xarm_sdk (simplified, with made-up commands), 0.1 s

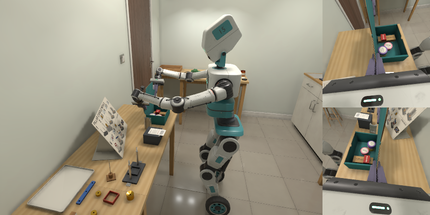R 598 -205 157, 7 70 -71, 99 -10 0, 2. L 617 73 157, -2 -71 -71, -100 3 0, 2. Base. Camera 250 1441 810, 15 -89 -42, -99 -16 -1
right.set_servo_cartesian([598.2, -204.8, 156.7, 180.0, -45.0, 84.0])
right.set_gripper_position(15)
left.set_servo_cartesian([616.8, 72.8, 156.8, 179.9, -44.9, -91.6])
left.set_gripper_position(15)
base.move(0.0, 0.0, 0.0)

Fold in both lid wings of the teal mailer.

right.set_servo_cartesian([593.8, -204.5, 156.7, 180.0, -45.0, 75.0])
right.set_gripper_position(0)
left.set_servo_cartesian([611.3, 73.0, 155.8, 179.9, -44.9, -82.6])
left.set_gripper_position(2)
